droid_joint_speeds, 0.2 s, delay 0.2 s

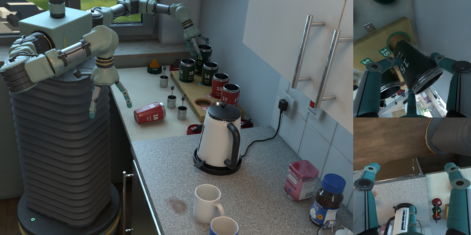R joints 106 55 -82 108 -125 136 95, 439 -298 1124, 0 0 -100, 0 100 0, 142, tips 0 -82 147, 71 41 147, -71 41 147. L joints 84 94 -85 87 -97 66 23, 456 622 1006, 56 -10 -83, 55 79 28, 74, tips 0 52 146, 27 -17 145, -44 -27 147. Torso joints 381. Base. Camera 1125 -1365 1827, -31 80 -51, 91 40 6

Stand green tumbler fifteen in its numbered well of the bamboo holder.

[0.00, 0.00, 0.00, 0.00, 0.00, 0.00, 0.00, 0.00, 0.000, 0.000, 0.000, 0.000, 0.000, 0.000, 0.000, 0.000, 0.000, -0.20, -0.06, -0.23, -0.26, 0.70, -0.32, -0.66, 0.58, 0.000, 0.000, 0.000, 0.000, 0.000, 0.000, 0.000, 0.000, 0.000, 0.000, 0.000, 0.000, 0.00]
